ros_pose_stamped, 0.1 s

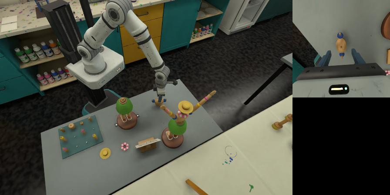R 556 112 836, -1 0 -100, 67 -74 0, 67. Base. Camera 843 -414 1662, -35 46 -82, 79 61 1
pose: {position: {x: 0.5556, y: 0.1119, z: 0.8358}, orientation: {x: -0.933, y: -0.359, z: 0.003, w: 0.001}}
gripper: {position: 0.0668}
base: {forward: 0.0000, left: 0.0000, turn_left: 0.000}

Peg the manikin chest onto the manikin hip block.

pose: {position: {x: 0.5578, y: 0.1139, z: 0.8266}, orientation: {x: -0.933, y: -0.359, z: 0.002, w: 0.002}}
base: {forward: -0.0002, left: 0.0000, turn_left: 0.000}
